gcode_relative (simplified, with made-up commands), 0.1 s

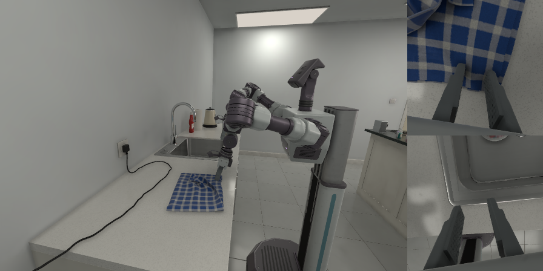R 498 -171 1041, 25 5 -97, 13 -99 -2, 36. L 481 163 915, 28 2 -96, 6 -100 0, 30. Camera 367 1038 1387, 20 -94 -26, -98 -21 1

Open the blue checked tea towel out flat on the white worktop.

T2 G91 G1 X0.6 Y-0.2 Z-0.9 A0.0 B0.0 C0.0 S19.5
